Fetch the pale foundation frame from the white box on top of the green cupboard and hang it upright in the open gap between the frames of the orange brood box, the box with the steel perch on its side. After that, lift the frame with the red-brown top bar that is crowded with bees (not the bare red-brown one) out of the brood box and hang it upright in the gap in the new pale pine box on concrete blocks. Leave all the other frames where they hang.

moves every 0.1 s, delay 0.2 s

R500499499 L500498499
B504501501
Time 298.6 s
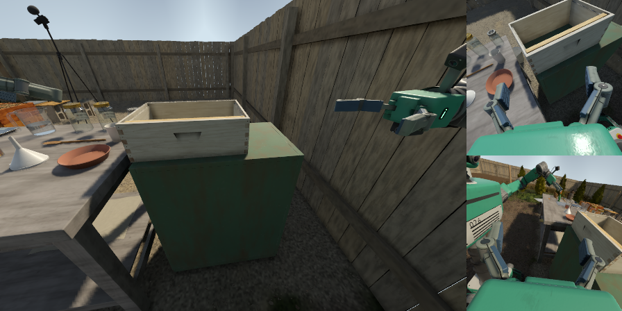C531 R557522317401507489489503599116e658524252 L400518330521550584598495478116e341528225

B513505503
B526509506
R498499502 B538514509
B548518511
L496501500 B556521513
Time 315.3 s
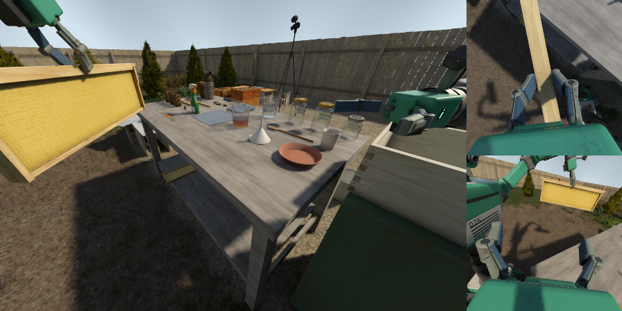C532 R557523317401507488489504599116e657523250 L411505348496588548600501506028e373483249

B489523581
L499501503499500500500 B490522577
B491521573
B492520568
L501497497 B492518564
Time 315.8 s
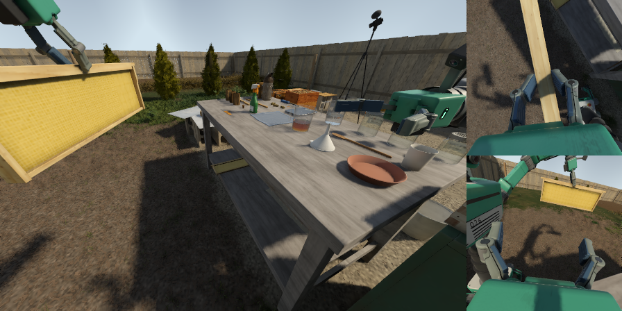C531 R557522316401507489489504599116e658523252 L411504348497587549600500506028e373483251

B493517558
B494516552
B495514546
B495512539
B496509533
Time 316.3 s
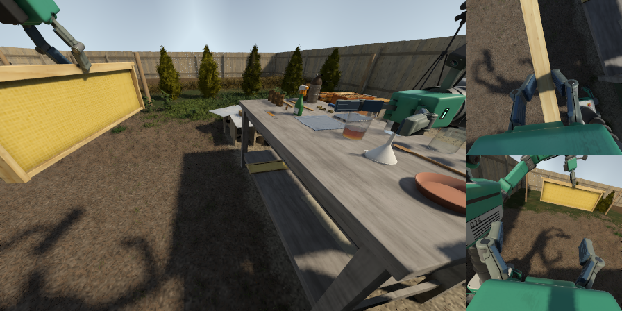C531 R557522316401507489489504599116e658524252 L411504348497587549600500506028e373483251

B497508526
B499505518
B499503511
hold
hold
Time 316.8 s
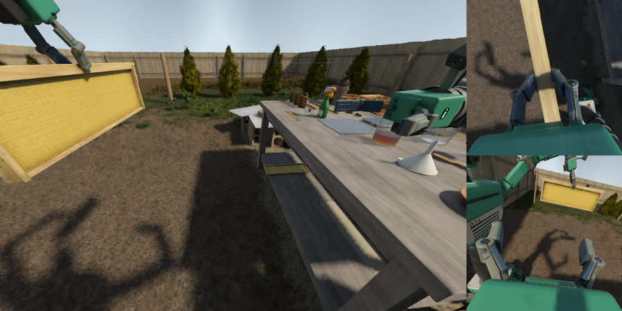C531 R557522316401507489489504599116e658524252 L411504348497587549600500506028e374483251

hold
hold
hold
hold
hold
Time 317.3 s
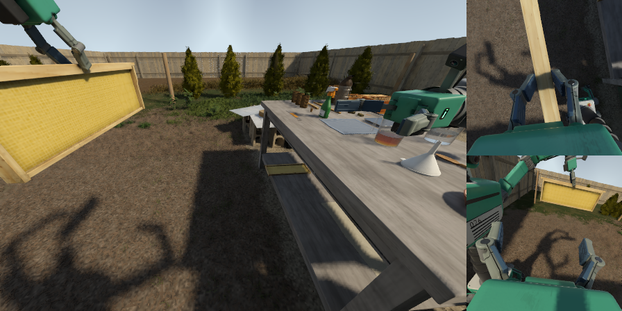C531 R557522316401507489489503599116e658524252 L411504348497587549600500506028e373483251

B501500500
B505500500
B509500500
B514500500
B519500500
B524500500
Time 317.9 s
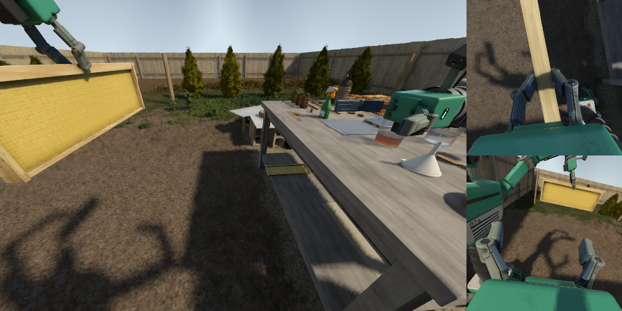C531 R557522316401507489489503599116e658524253 L411504348497587549600500506028e373483252

B528500500
B532501500
B536501501
B540501501
B544500500
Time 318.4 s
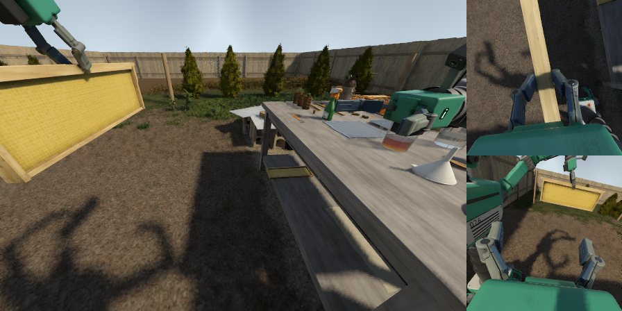C531 R557522317401507489489503599116e657524254 L411504348497587549600500506028e372483253

B548500500
B552500500
B555501501
B558501500
B561501500
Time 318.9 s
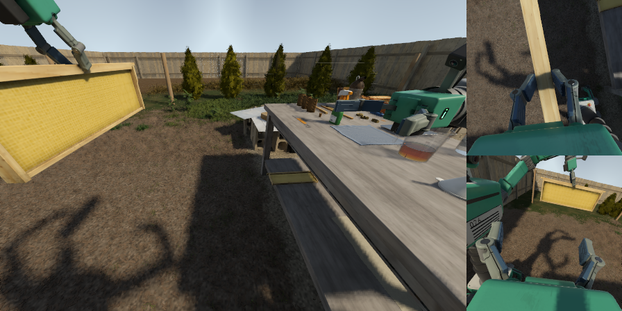C531 R557522317401507489489503599116e657524255 L411504348497587549600500506028e373483254

B564501500
B567501501
B570501501
B572501501
B573501500
